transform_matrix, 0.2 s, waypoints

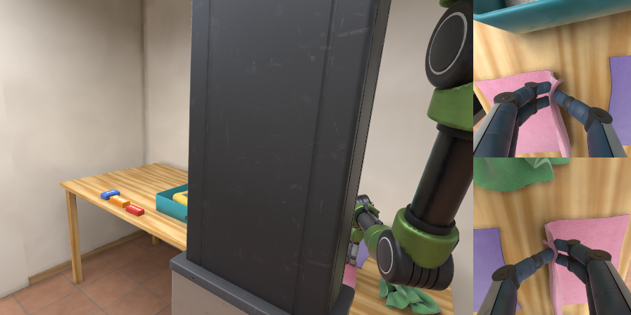R 518 -42 87, -3 0 -100, -100 0 3, 0, tips 0 -6 140, 12 10 144, -12 9 144. L 518 189 87, -3 1 -100, 96 -28 -3, 0, tips 0 9 143, 12 -9 144, -12 -8 143. Base. Camera -430 -157 636, 81 54 -23, 56 -82 6
right matrix: -0.005 -0.999 -0.032 0.518 -1.000 0.005 0.002 -0.042 -0.001 0.032 -0.999 0.087; gripper: 0.000; thumb: 0.000 -0.006 0.140; index: 0.012 0.010 0.144; middle: -0.012 0.009 0.144
left matrix: 0.277 0.960 -0.027 0.518 0.961 -0.277 0.010 0.189 0.002 -0.029 -1.000 0.087; gripper: 0.000; thumb: 0.000 0.009 0.143; index: 0.012 -0.009 0.144; middle: -0.012 -0.008 0.143
base: 0.000 0.000 0.000

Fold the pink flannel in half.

right matrix: -0.005 -0.999 -0.036 0.487 -1.000 0.005 0.000 -0.042 0.000 0.036 -0.999 0.107; thumb: 0.000 0.013 0.129; index: 0.012 -0.009 0.135; middle: -0.012 -0.009 0.135
left matrix: 0.277 0.960 -0.032 0.488 0.961 -0.277 0.010 0.189 0.001 -0.033 -0.999 0.106; thumb: 0.000 -0.016 0.128; index: 0.012 0.010 0.135; middle: -0.012 0.009 0.136
